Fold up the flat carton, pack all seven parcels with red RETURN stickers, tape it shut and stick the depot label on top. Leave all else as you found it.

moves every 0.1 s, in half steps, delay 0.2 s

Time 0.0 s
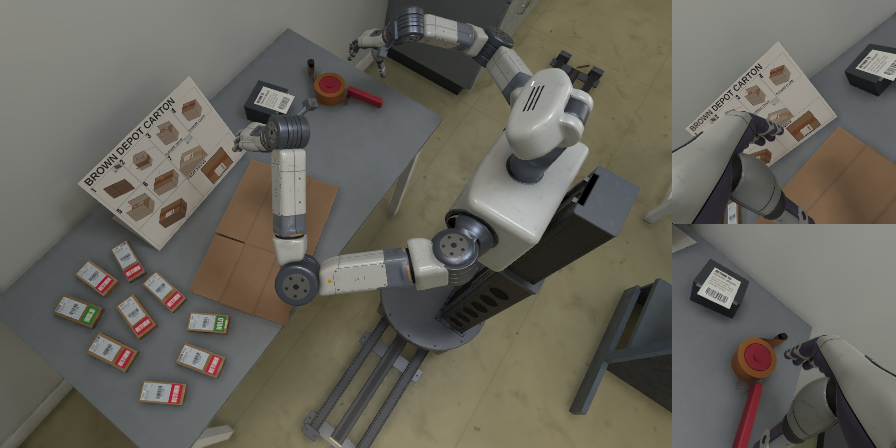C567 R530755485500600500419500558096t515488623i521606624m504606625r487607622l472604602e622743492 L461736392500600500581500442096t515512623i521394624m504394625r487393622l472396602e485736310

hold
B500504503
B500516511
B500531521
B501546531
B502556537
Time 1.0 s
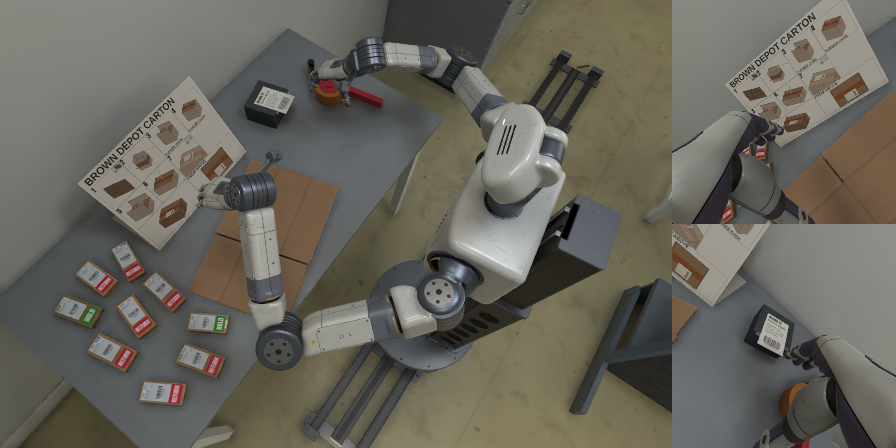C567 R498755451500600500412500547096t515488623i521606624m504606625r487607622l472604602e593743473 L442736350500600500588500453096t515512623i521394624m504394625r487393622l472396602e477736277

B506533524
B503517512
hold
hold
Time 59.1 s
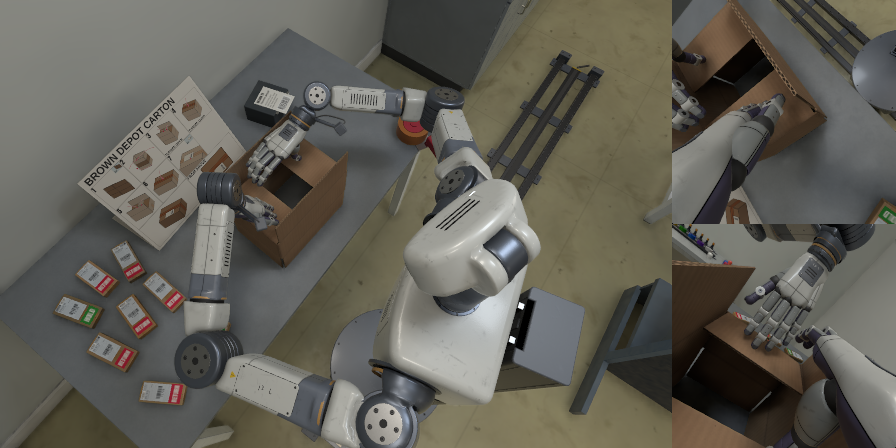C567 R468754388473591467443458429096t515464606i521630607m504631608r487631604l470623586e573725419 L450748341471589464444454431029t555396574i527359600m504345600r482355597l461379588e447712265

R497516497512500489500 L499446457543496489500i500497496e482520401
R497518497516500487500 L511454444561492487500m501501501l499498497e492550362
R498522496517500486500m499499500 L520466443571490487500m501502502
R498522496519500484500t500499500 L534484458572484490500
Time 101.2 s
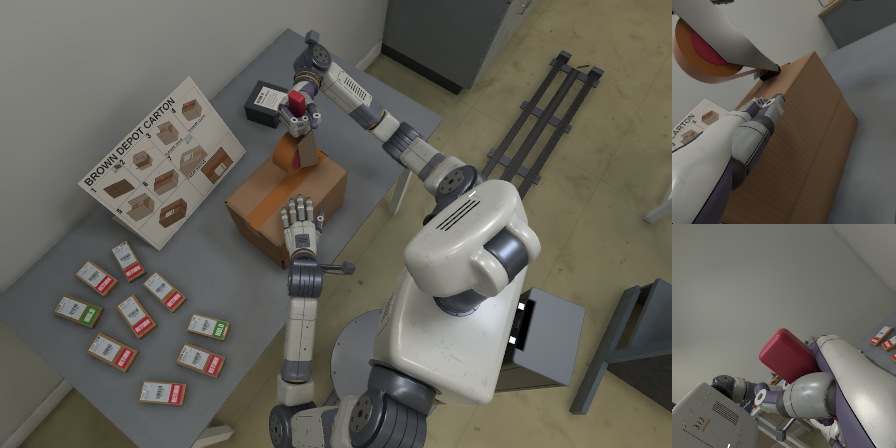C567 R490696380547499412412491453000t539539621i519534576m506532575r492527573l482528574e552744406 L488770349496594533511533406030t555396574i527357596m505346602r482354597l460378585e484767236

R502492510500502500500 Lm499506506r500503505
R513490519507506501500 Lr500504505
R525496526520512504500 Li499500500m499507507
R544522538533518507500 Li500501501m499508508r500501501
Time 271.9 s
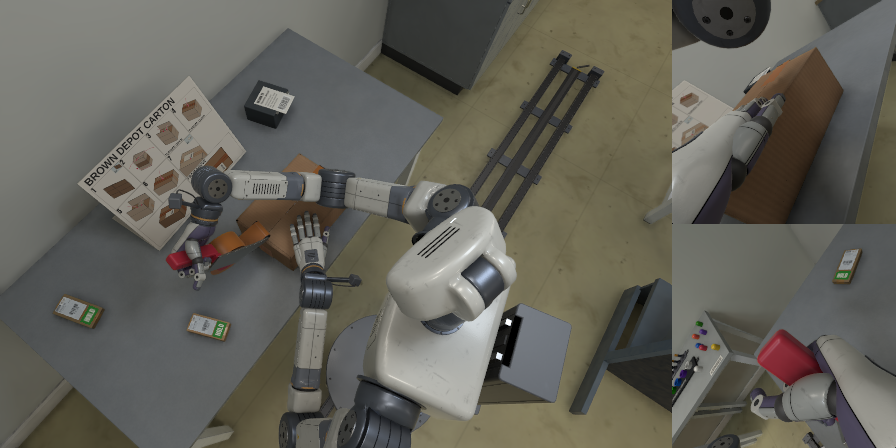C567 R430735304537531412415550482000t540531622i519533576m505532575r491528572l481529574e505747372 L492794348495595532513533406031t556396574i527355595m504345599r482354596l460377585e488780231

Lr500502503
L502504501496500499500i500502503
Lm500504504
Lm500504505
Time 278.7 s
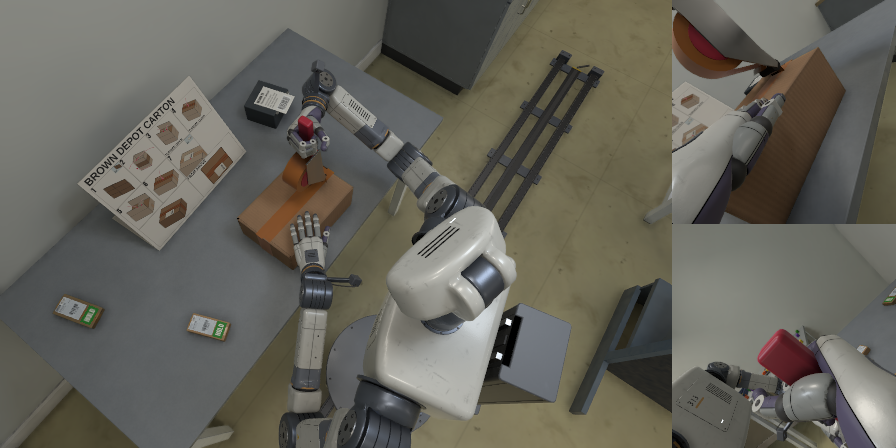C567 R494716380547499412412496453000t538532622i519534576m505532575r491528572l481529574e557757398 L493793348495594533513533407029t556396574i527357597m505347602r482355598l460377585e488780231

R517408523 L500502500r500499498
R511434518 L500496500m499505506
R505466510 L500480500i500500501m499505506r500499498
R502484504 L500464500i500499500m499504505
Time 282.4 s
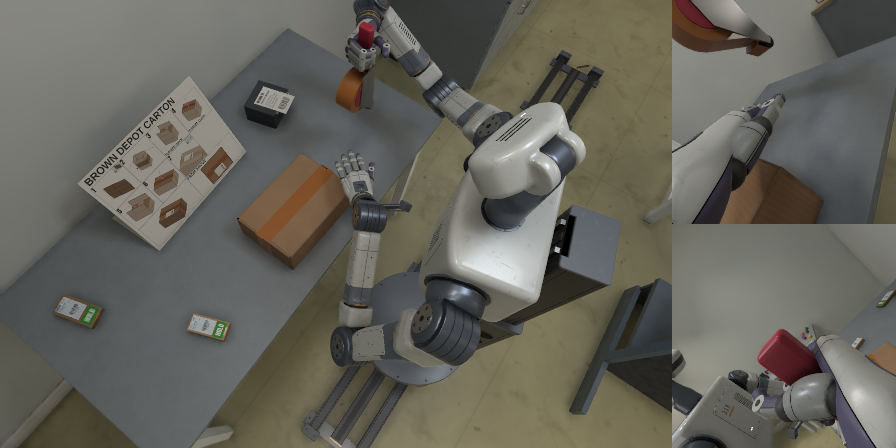C567 R530695432549498413413494451000t538532622i519534576m505532575r491528572l481529574e585748454 L526780394495595531516531406028t556396574i526360601m504346602r483356599l460377585e521778283

B484434504
B485439504
B485443504
B487450504
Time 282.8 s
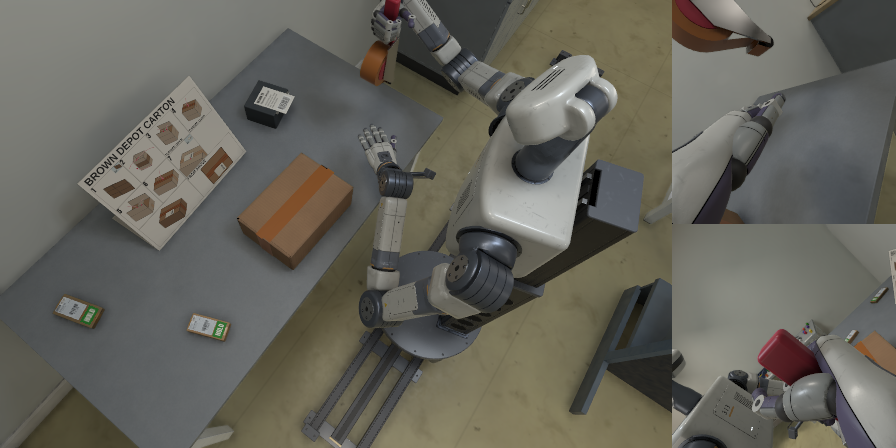C567 R547695455550498414414494450000t538532622i519534576m505532575r491528572l481529574e601748477 L542780417494595530517531406028t556396574i526360601m504346602r483356599l460377585e538778306

B489457503
R498498496 B490465502
B492473501
B495481501
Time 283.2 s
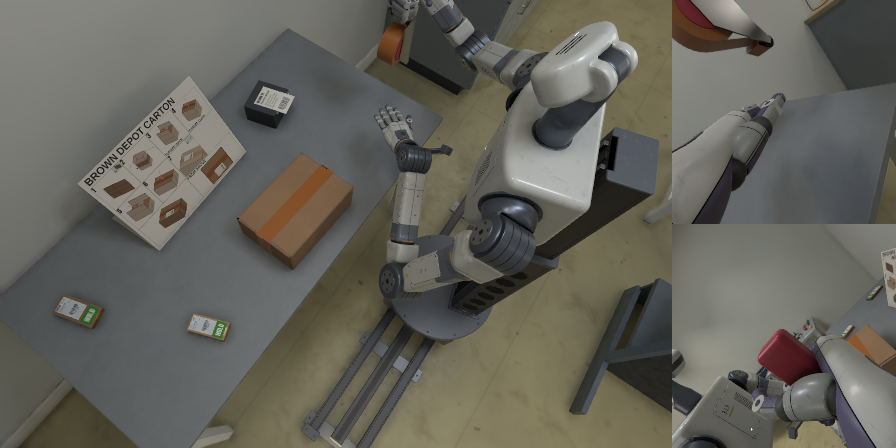C567 R559695472551498414414494449000t538532622i519534576m505532575r491528572l481529574e613748495 L554780435494595530518531407028t556396574i526360601m504346602r483356599l460377585e552778323

B498490501
hold
hold
hold
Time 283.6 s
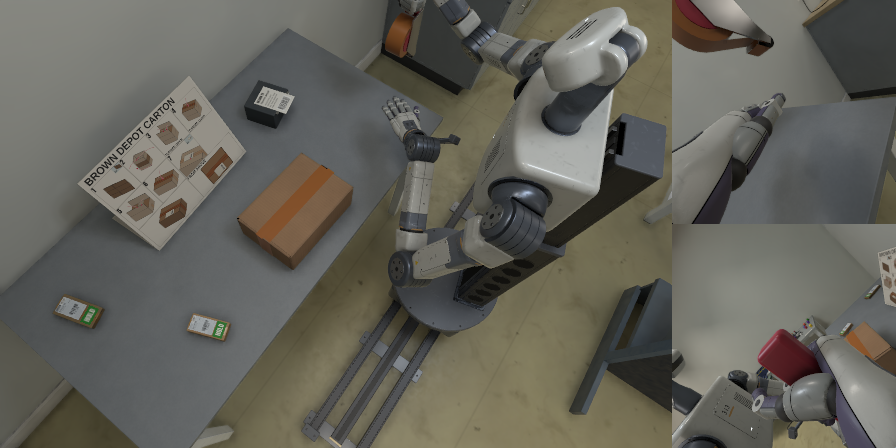C567 R563695479551498414414494449000t538532622i519534576m505532575r491528572l481529574e617748502 L559780442494595530518531407028t556396574i526360601m504346602r483356599l460377585e557778330

hold
hold
hold
hold
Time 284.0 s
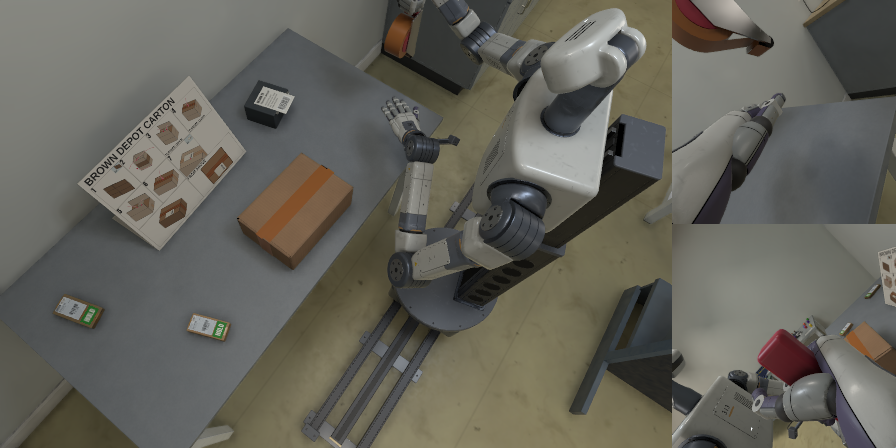C567 R563695478552498414414494449000t538532622i519534576m505532575r491528572l481529574e617748502 L559780441494595530518531407028t556396574i526360601m504346602r483356599l460377585e557778330

hold
E503500
E521500
E549500
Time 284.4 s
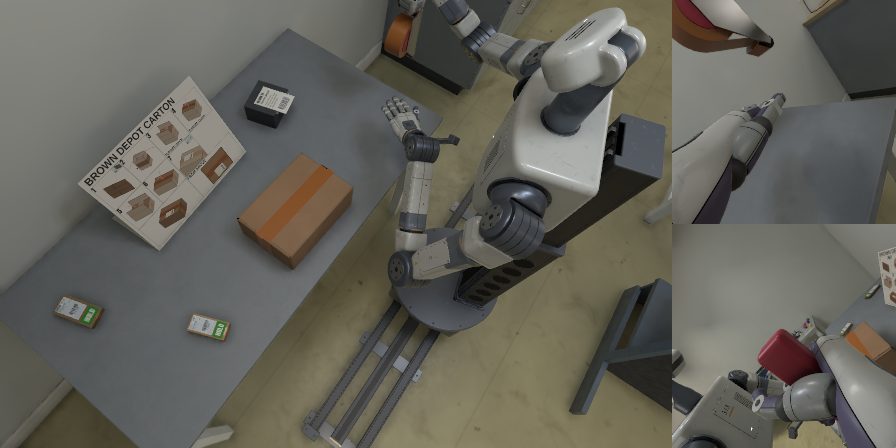C567 R563695479552498414414494449000t538532622i519534576m505532575r491528572l481529574e617748502 L559780441494595530518531407028t556396574i526360601m504346602r483356599l460377585e557778330

E574500
E580500
E562500
hold
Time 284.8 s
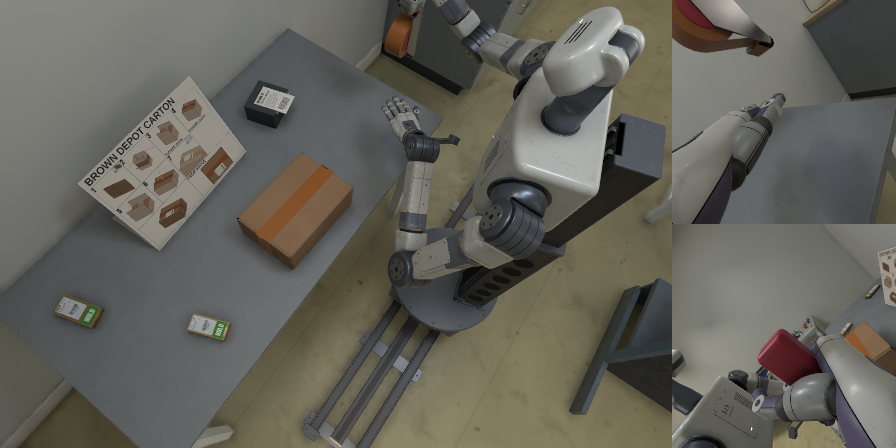C567 R563695479552498414414494449000t538532622i519534576m505532575r491528572l481529574e617748502 L559780441494595530518531407028t556396574i526360601m504346602r483356599l460377585e557778330

hold
hold
hold
hold
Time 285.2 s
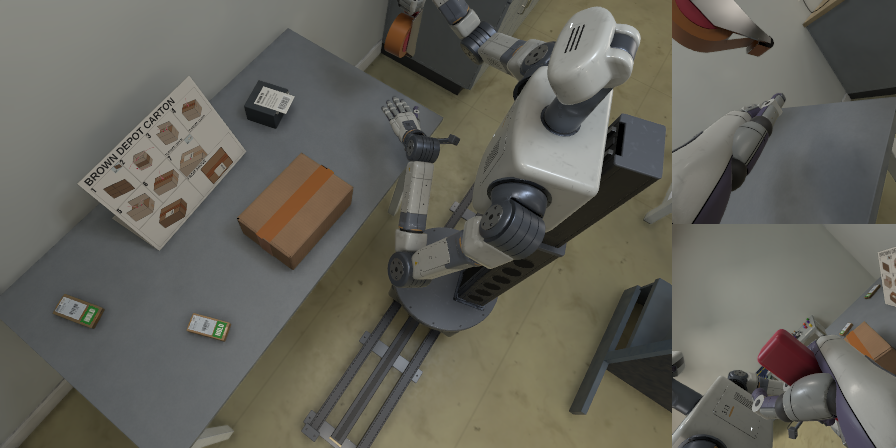C567 R563695479552498414414494449000t538532622i519534576m505532575r491528572l481529574e617748502 L559780441494595530518531407028t556396574i526360601m504346602r483356599l460377585e557778330

hold
R494520501504506509500 L489498487500502500500
R487546502509514518500 L475498470498504501500
R479576503515518526500 L448496443496508500500
R475592503522520532500 L431494420494512501500
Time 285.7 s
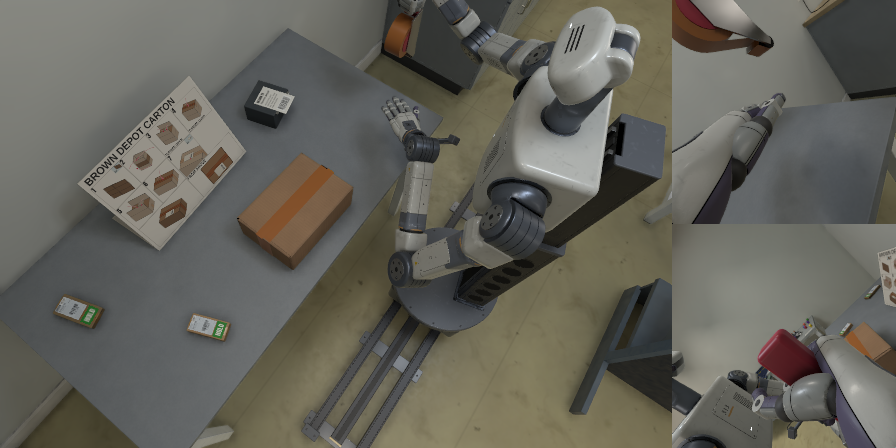C567 R563696479551499414414493450000t538532622i519534576m505532575r491528572l481529574e618748502 L559780441494595530518531407028t556396574i526360601m504346602r483356599l460377585e557778329

R469608506527516538500e514526482 L417492405494516501500
R468616507532512543500e522512496 L413492402494518501500
R466626508535504545500e525498506 L409492399491516500500
R468626511537500544500e518490509 L412492400491516500500
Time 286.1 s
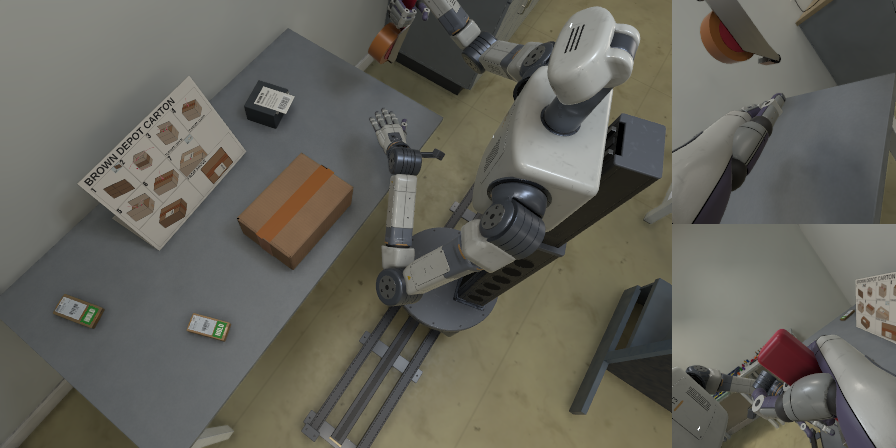C567 R557715480538518409411481459000t538532622i519534576m505532575r491528572l481529574e620754498 L547779427496596527511528405028t556396574i526360601m504346602r483356599l460377585e547771314

R468626513537492544500e501492506 L412492400491516500500
R467624514535488545500e492490506 L414492399493516499500
R464626513536484547500e478496500 L411492398493516499500
R465624515536482547500e467502491 L412492400493516499500
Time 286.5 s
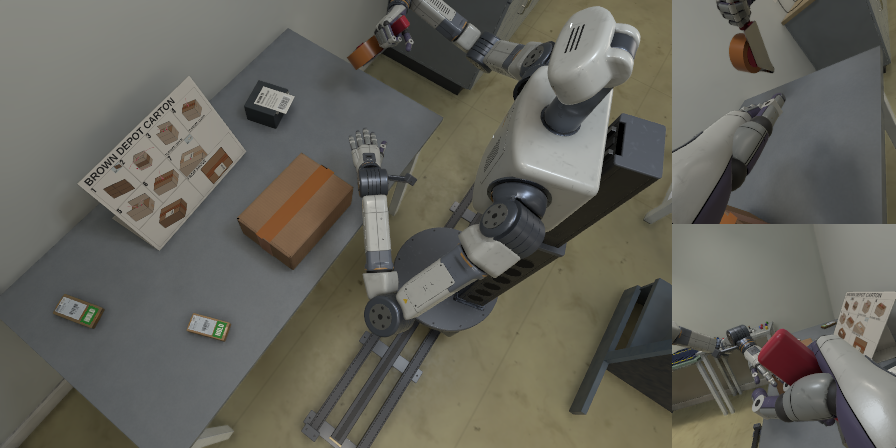C567 R550741482528547416418466454000t538532622i519534576m505532575r491528572l481529574e623754499 L529778407498597523499523403028t556396574i526360601m504346602r483356599l460377585e538756293

R464626513536478547500e461500492 L414492399491516500500
R465626515536476547500e460496495 L414492399491518500500
R465622515533476546500e460498490 L414492399494518501500
R468614513530478543500e459504484 L412492400494516501500
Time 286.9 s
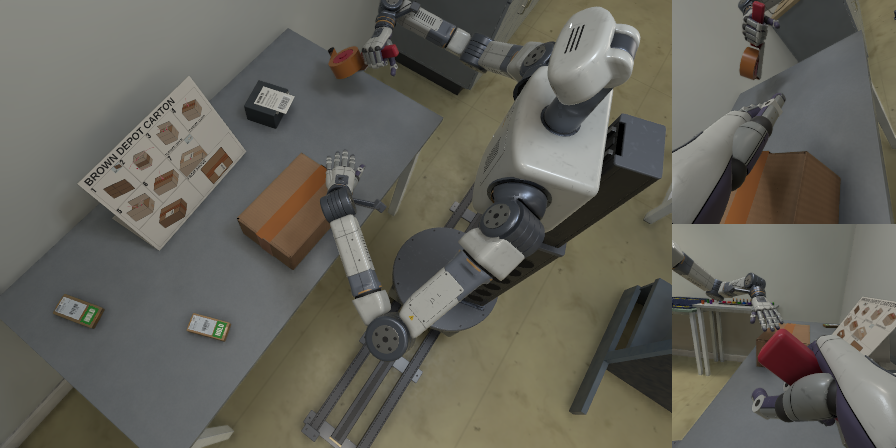C567 R543768485520571432437457436000t538532622i519534575m505532575r491528572l481529574e617754498 L511776386500598518489518402028t556396574i526360601m504346602r483356599l460377585e537743280

R476598509525484533500e465506483 L415494401492516502500
R484580508518488524500e475504485 L412492400491516500500
R491562504512494516500 L413494398491518500500
R495546503508496512500 L412492400492516502500
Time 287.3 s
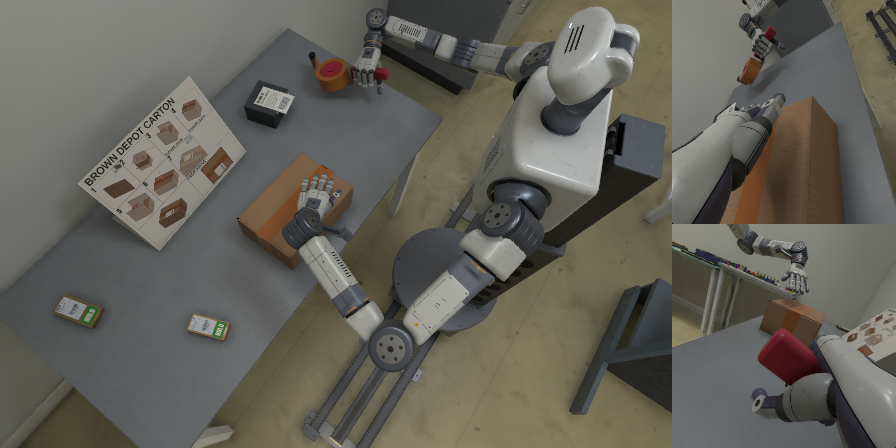C567 R536792488508585449458456420000t538532622i519533575m505532575r491528572l481529574e608754495 L494775366501599513477513404028t556396574i526360601m504346602r483356599l460377585e536737275

R496530502 L417492407492516502500
R498520501 L421492409492514502500
R500510500 L440496431494512501500
L460498455494508501500
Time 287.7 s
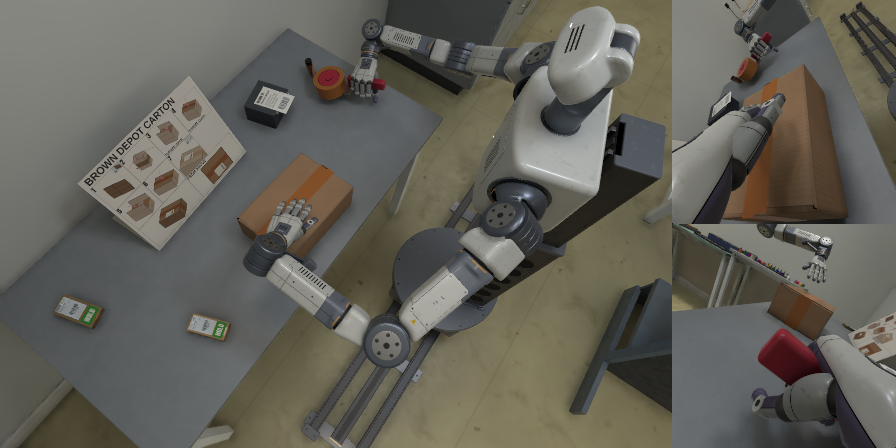C567 R535802489505588453464458417000t538532622i519533575m505532575r491528572l481529574e605754493 L477773346502600509467509406028t556396574i526360601m504346602r483356599l460377585e532733278

L482500477
L494498492
hold
hold
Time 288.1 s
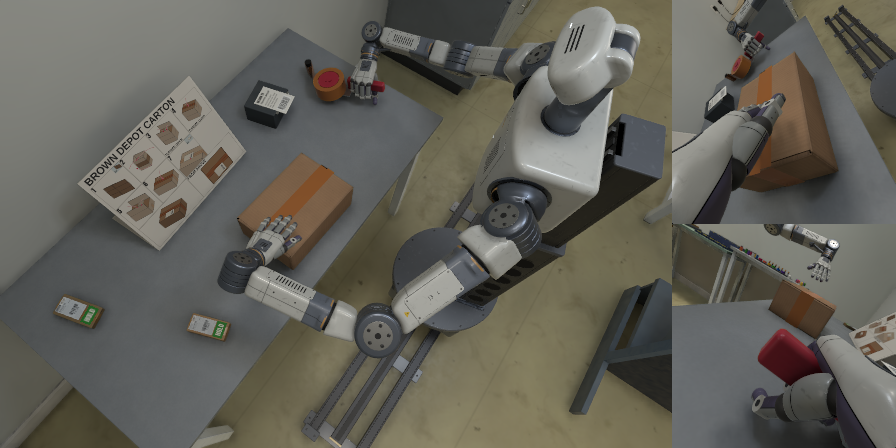C567 R535804489504588454464458417000t538532622i519533575m505532575r491528572l481529574e604755492 L468772336502600505461506408028t556396574i526360601m504346602r483356599l460377585e528731282

hold
R500500500500500500500i500500499m500501498r500500498l502500498
Ri500501500m500500501r500501500l500499500
Rt500499500m500501500l499500500
hold
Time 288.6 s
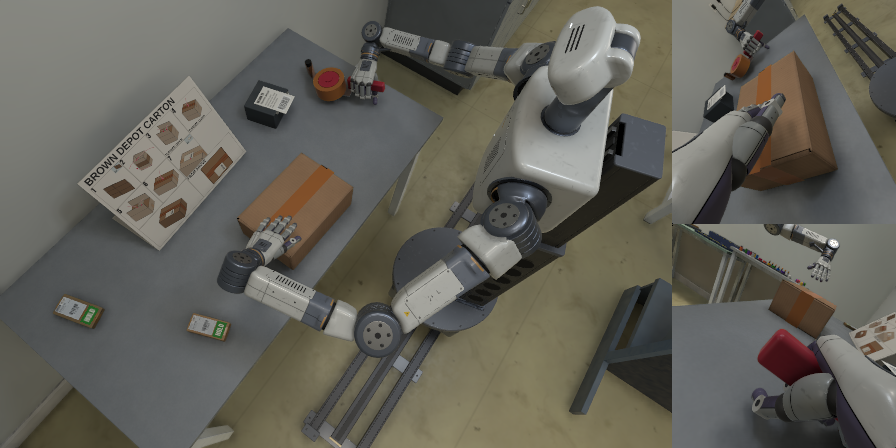C567 R535804489505588453464458417000t538532622i519533576m505532575r491528573l481529574e604755492 L468772336502600505461505408028t556396574i526360601m504346602r483356599l460377585e528731282

R500498500i500500499m500501499
Rt499498501i500500503m500501502r500501502l500500501
Rt489485503i502515532m500520530r498517529l495521525
Rt485478503i503540546m500544545r497541544l492552534
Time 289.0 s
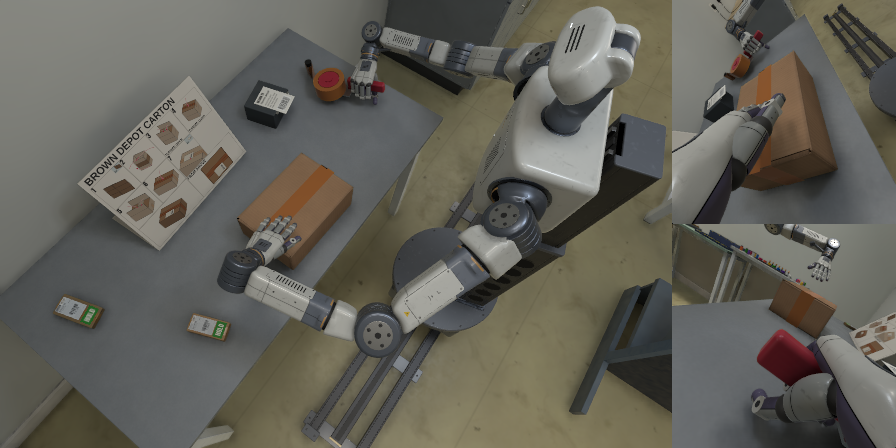C567 R535804489504589454464458417000t538531622i519534577m505532576r491528574l479529575e604755492 L468772336502600505461505408028t556396574i526360601m504346602r483356599l460377585e528731282

Rt487478502i501532536m499542538r498546537l491551526
Rt491489500i500518511m500520514r499530516l497525507
Rt492492499i500502500m500500501r499507502l502501500
Rt493493499m500494498r500496499l503494500
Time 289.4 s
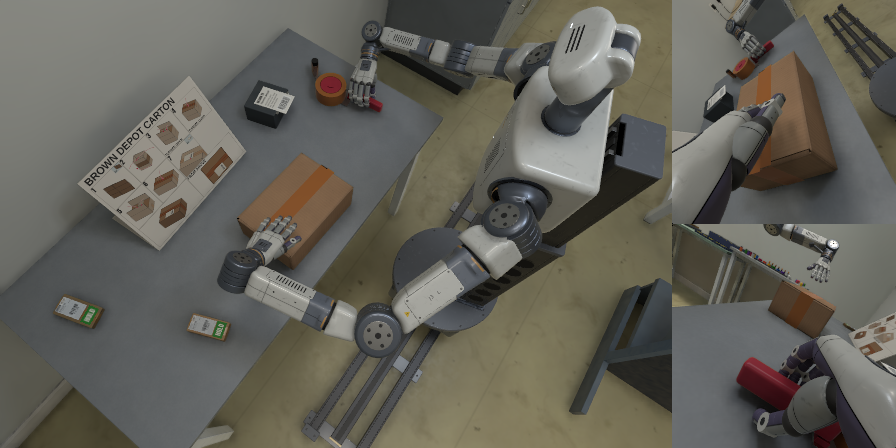C567 R535803489504588454464458417041t526513625i521566622m504572621r489569618l471577609e604755492 L468772336502600505461505408028t556396574i526360601m504346602r483356599l460377585e528731282

Rt494492499l502496500
Rt495492500r500497499
R501500502t494492500
R501492502
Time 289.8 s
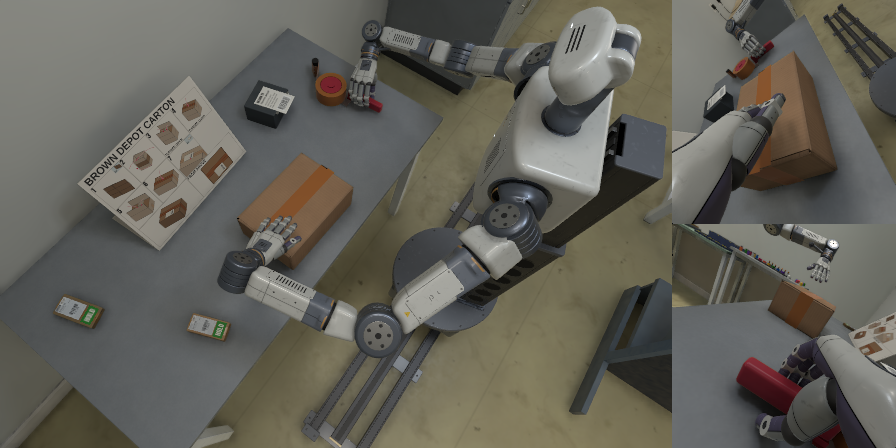C567 R535803489504589454464458417041t522511624i521566621m505567620r488568618l474572609e604754492 L468772336502600505461505408028t556396574i526360601m504346602r483356599l460377585e528731282

R501472502t495493500
R500448500t499498500i500499500
R502430499t503507500
R502426499t502509500i500505502m500505502r500505502l500504500
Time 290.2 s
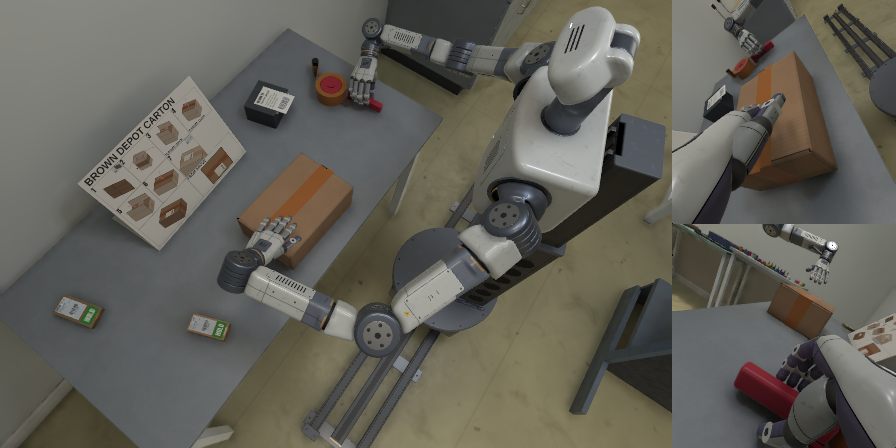C567 R535800489504589454464458417048t516504625i521567621m505567620r488567617l474572609e605754493 L468772336502600505461505408028t556396574i526360601m504346602r483356599l460377585e528731282

R500436500t500509500i500510503m500509504r499509503l499507500
R498452501t498505500i500511503m500510504r499510503l499508500
R500474500t497502500i500508502m500507503r500507502l499506500
Rm500504501r500505501l500504500
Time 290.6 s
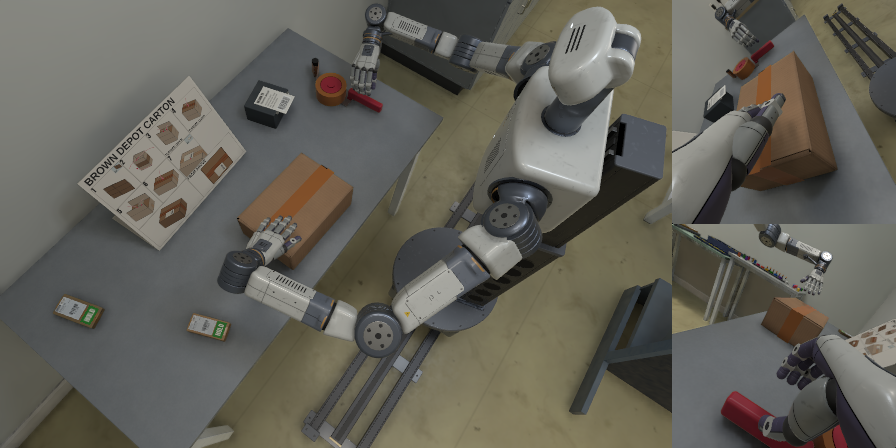C567 R535786489504589454464458416046t518512625i521573624m504574623r488574620l473577609e609753496 L468772336502600505461505408028t556396574i526360601m504346602r483356599l460377585e528731282

R500498500i500503501
Rm500502501l500502500
Rl500501500
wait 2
R490500494512496506500t500513500i500488500m500488500r500488500l500488500
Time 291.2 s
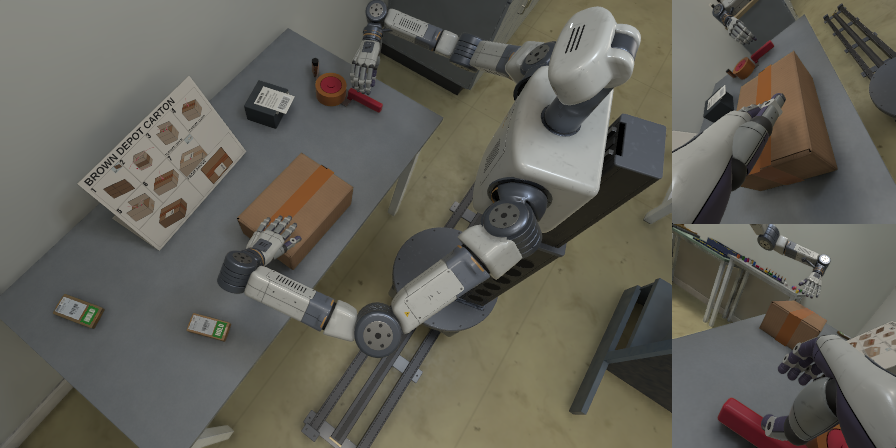C567 R535784489504588454464458417052t515513625i521580626m504581626r488580621l472583609e609752496 L468772336502600505461505408028t556396574i526360601m504346602r483356599l460377585e528731282

R479500488526490512500m500487500
R465500479542484518500t500508500i500492500m500492500r500492500l500493500
R457500474554480521500t500510498i499494499m500497499r500496500l500496500
R452502470562474523500t500502500i500497500m500498500
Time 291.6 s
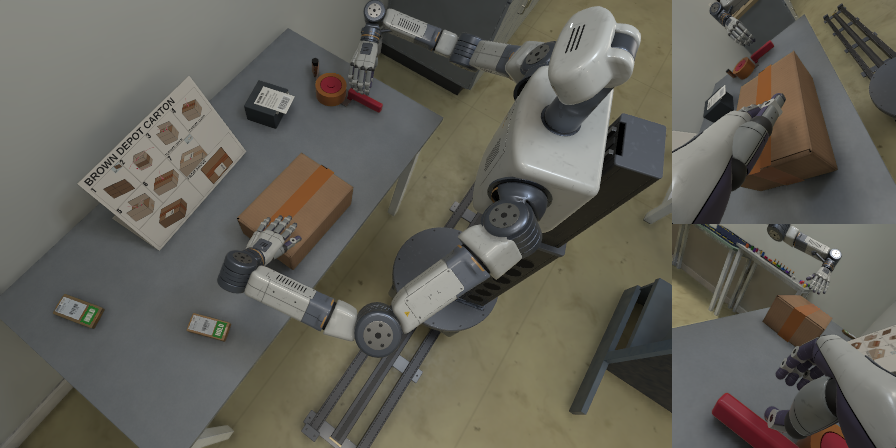C567 R532784488501593464470466411031t515524625i521570626m504570626r488570621l472572609e609752496 L468772336502600505461505408028t556396574i526360601m504346602r483356599l460377585e528731282

R448502470568470525500t501511497i500493498m500495498e479484503
R447504468568468527500t500498500i500499500m499500500
R444504467568468527500i500501500m499500500
R444506467568468527500m500501501
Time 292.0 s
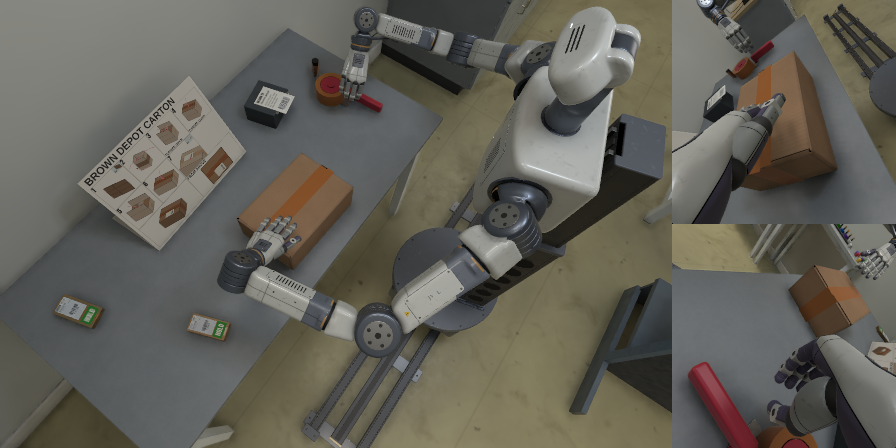C567 R522785484489599505490504401018t516532623i521564625m504566625r488568621l472569609e605750497 L468772336502600505461505408028t556396574i526360601m504346602r483356599l460377585e528731282

R443506470568468527500
R443508470571466528500
R443512470571464528500
R443514474568464527500
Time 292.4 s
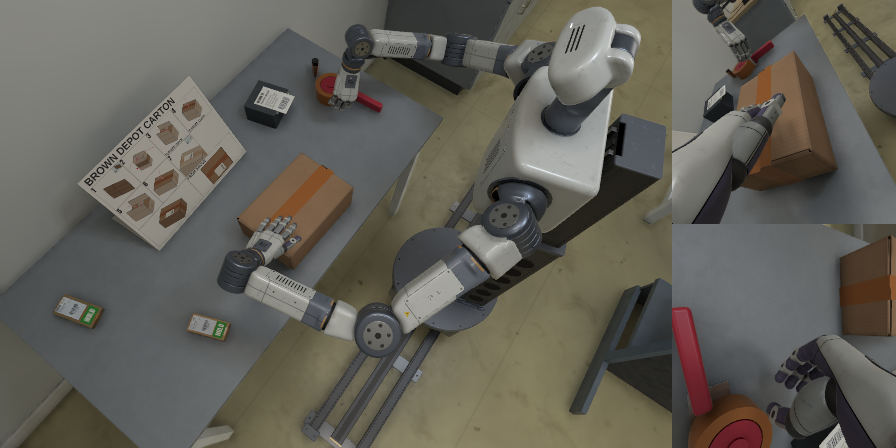C567 R510786479466583544506549413025t515527624i521566625m504567625r488567621l472569609e599748495 L468772336502600505461505408028t556396574i526360601m504346602r483356599l460377585e528731282

R442518477567464528500
R441520479567464528500
R444522480566464526500
R447524483562464523500
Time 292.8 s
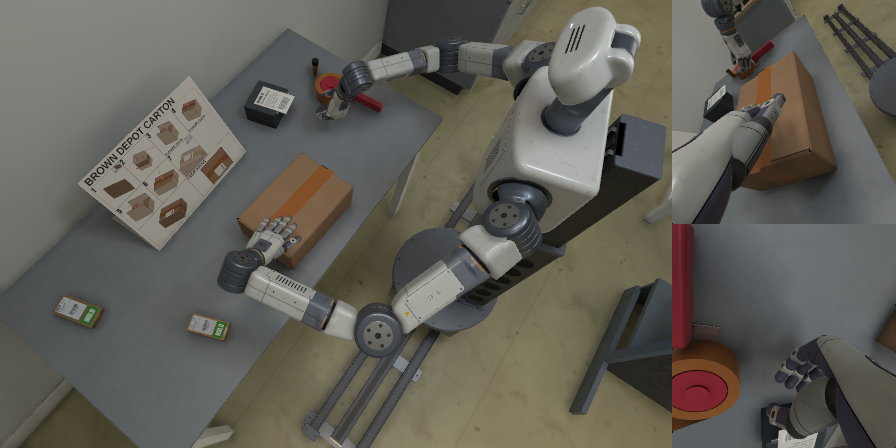C567 R497787475439547564511584448025t515527624i521566625m504567625r488567621l472569609e593749491 L468772336502600505461505408028t556396574i526360601m504346602r483356599l460377585e528731282

R454524487557466521500
R463522493546472518500
R473518495535478512500
R484510499519486507500
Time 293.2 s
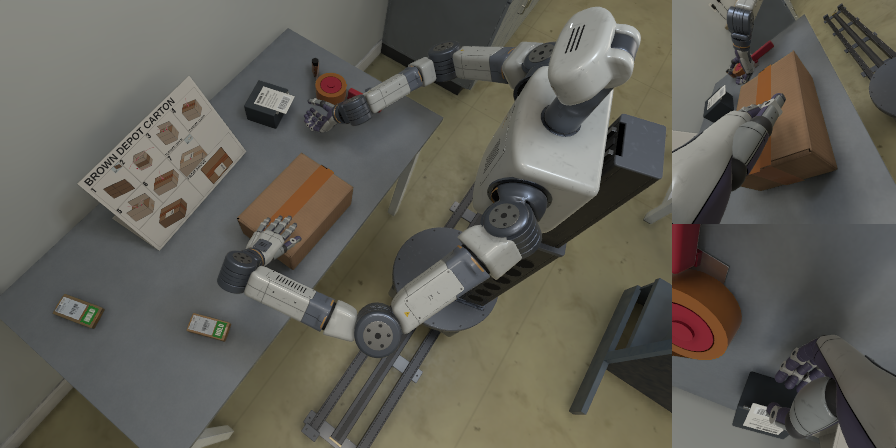C567 R486790471420510559503599488025t515527624i521566625m504567625r488567621l472569609e589751486 L468772336502600505461505408028t556396574i526360601m504346602r483356599l460377585e528731282

hold
hold
hold
hold
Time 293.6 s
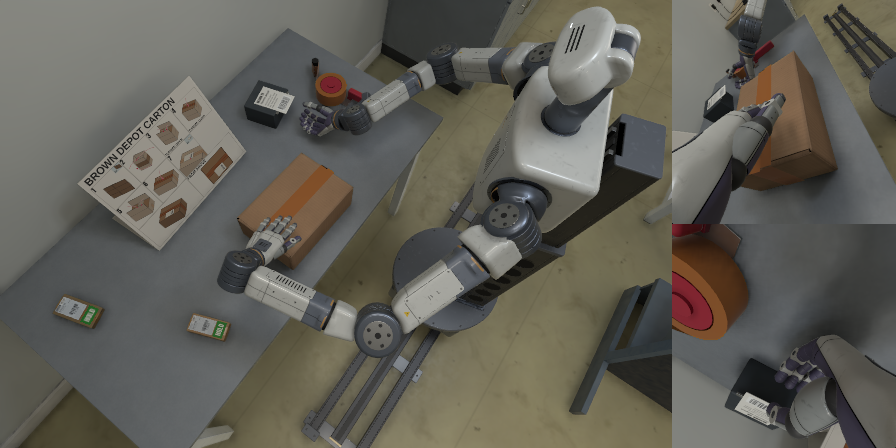C567 R483791470415500553500600500025t515527624i521566625m504567625r488567621l472569609e589752485 L468772336502600505461505408028t556396574i526360601m504346602r483356599l460377585e528731282

hold
hold
R499500503
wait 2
R501500502
hold
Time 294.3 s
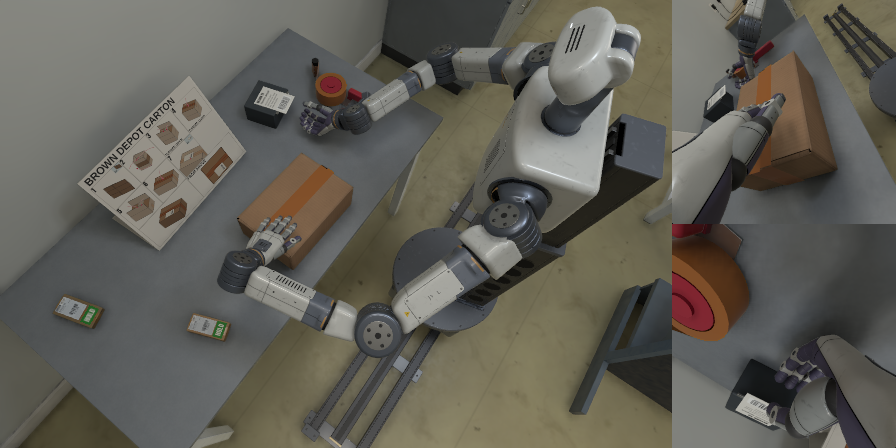C567 R483791471415500553500600500025t515527624i521566625m504567625r488567621l472569609e589752485 L468772336502600505461505408028t556396574i526360601m504346602r483356599l460377585e528731282

hold
R494502501
R484502503
R469500510500502500500
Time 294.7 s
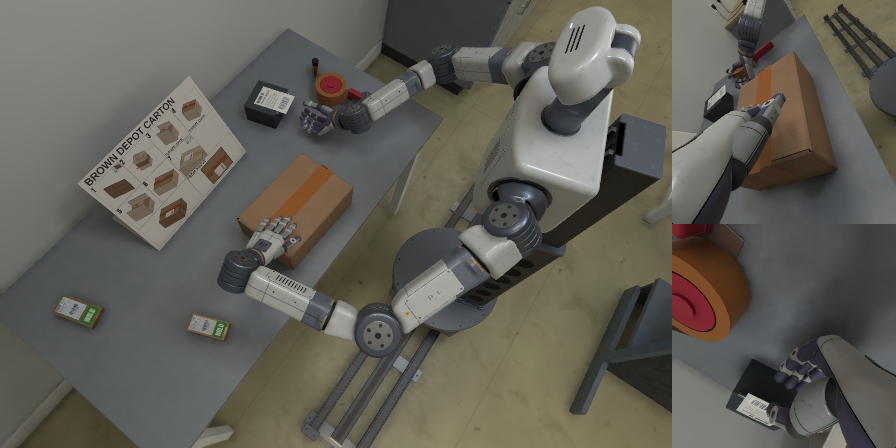C567 R483791471415500553500600500025t515527624i521566625m504567625r488567621l472569609e589752485 L468772336502600505461505408028t556396574i526360601m504346602r483356599l460377585e528731282

R459500515
R456500515
R463500511
R471500509
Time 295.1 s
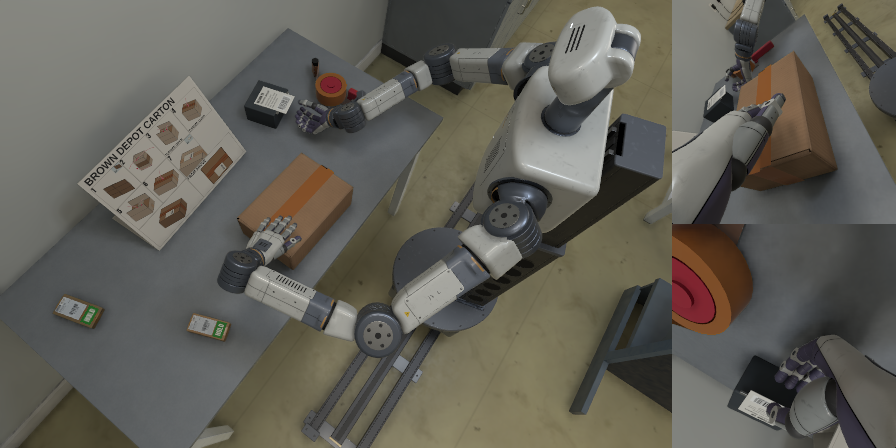C567 R478791473416500554500600500025t515527624i521566625m504567625r488567621l472569609e586751483 L468772336502600505461505408028t556396574i526360601m504346602r483356599l460377585e528731282

R476500509
R481500507
R487500504
R493500503
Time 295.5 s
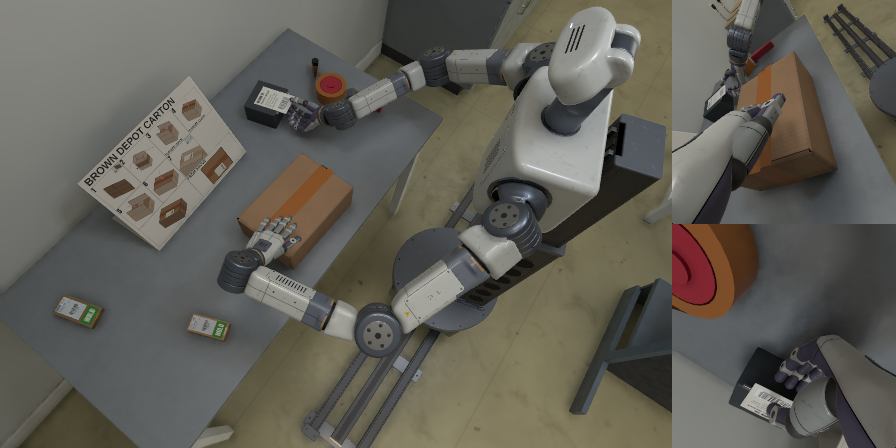C567 R472792475416500554500600500025t515527624i521566625m504567625r488567621l472569609e582750480 L468772336502600505461505408028t556396574i526360601m504346602r483356599l460377585e528731282

hold
R500500500
hold
R502500499502500499500
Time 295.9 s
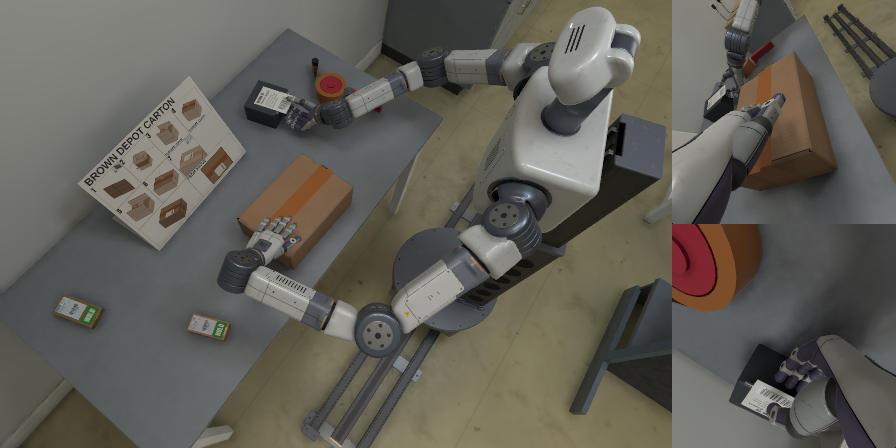C567 R470791476416500554500600500025t515527624i521566625m504567625r488567621l472569609e580749479 L468772336502600505461505408028t556396574i526360601m504346602r483356599l460377585e528731282

hold
R500500500
hold
Rt500504501i500496501m500495500r500495500l500495500
hold
Rt500504500i500495500m500495500r500495500l500495500
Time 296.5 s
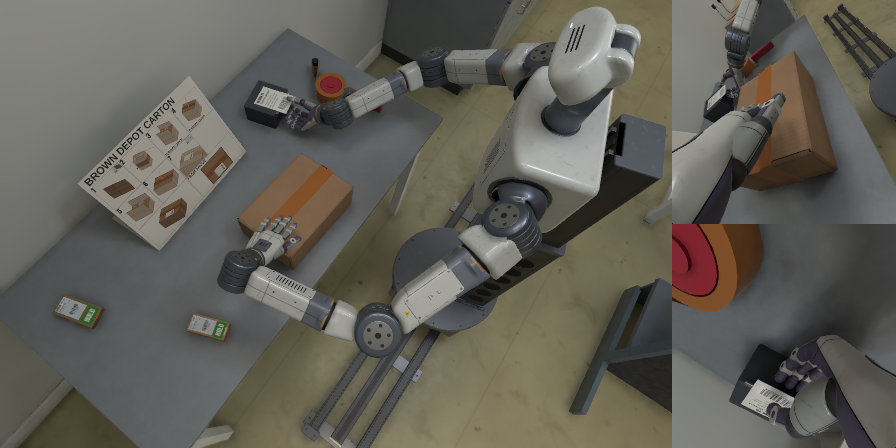C567 R470791476416500554500600501025t515527624i521566625m504567625r488567621l472569609e580749479 L468772336502600505461505408028t556396574i526360601m504346602r483356599l460377585e528731282

Rt500506500i500492500m500495500r500495500l500494500
Rm500495500r500495500l500494500
Rt500505500i500493500m500494500r500495500l500494500
Rt500505500i500493499m500494500r500495500l501494500
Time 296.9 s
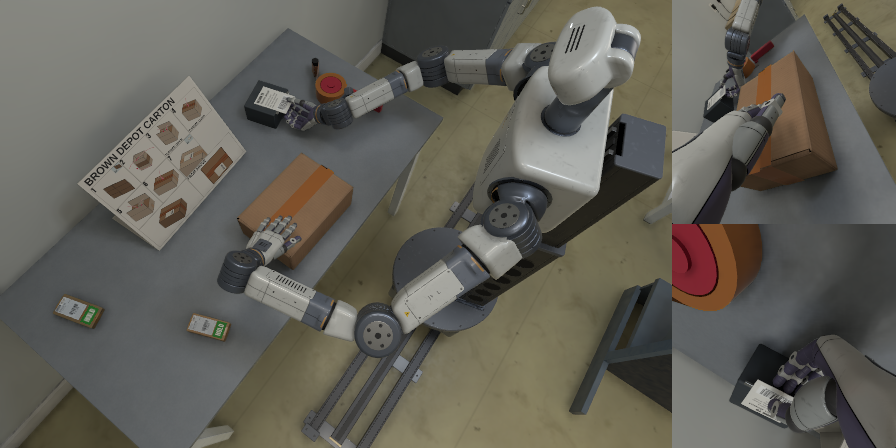C567 R470791476416500554500600501011t515533625i521559626m504560626r488560622l472562609e580749479 L468772336502600505461505408028t556396574i526360601m504346602r483356599l460377585e528731282

Rt500505500i500494499m500494500r500495500l501494500
Rt500505500m500495500r500495500
Rt500503500i500499500m500499500r500495500l500497500
Rt500505498i499497499m500499499r500493500l500495500
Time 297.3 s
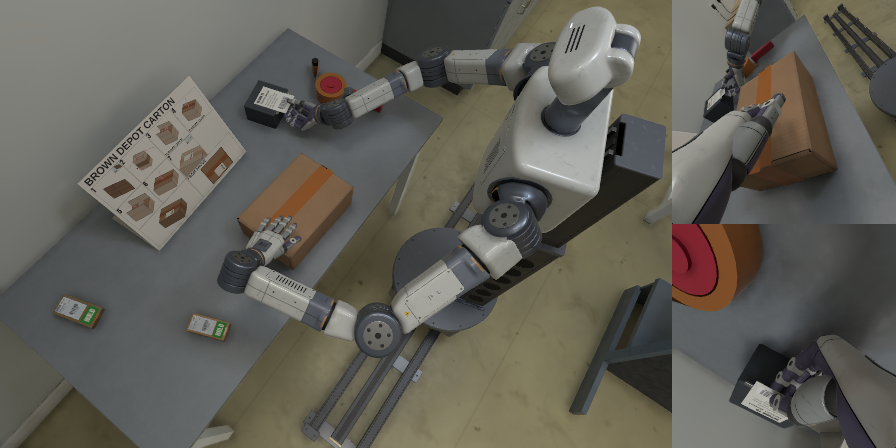C567 R470791476416500554500600501000t515538625i521552626m504553626r487554622l473554610e580749479 L468772336502600505461505408028t556396574i526360601m504346602r483356599l460377585e528731282

Rt501509496i499494498m500498498r500495500
Rt501512495i499493497m500497498
Rt501511496
Ri500493497m500497498
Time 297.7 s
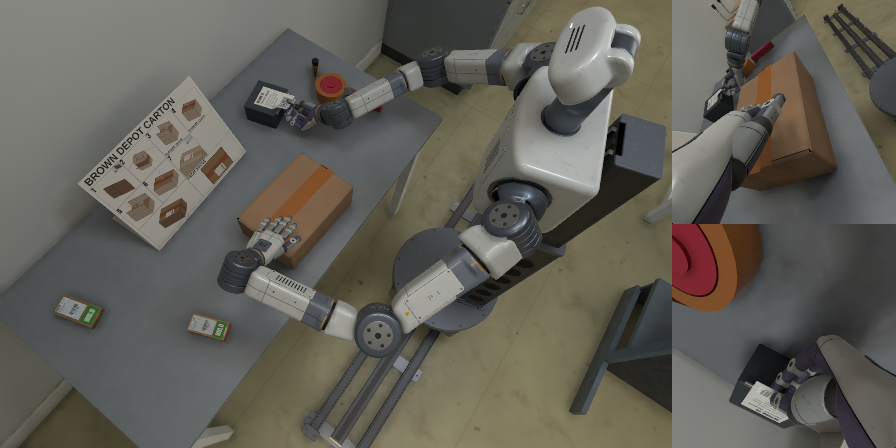C567 R470792476416500554500600501000t515539624i521551626m504552625r487547622l472549610e580749479 L468772336502600505461505408028t556396574i526360601m504346602r483356599l460377585e528731282

hold
Rm500497499
hold
hold
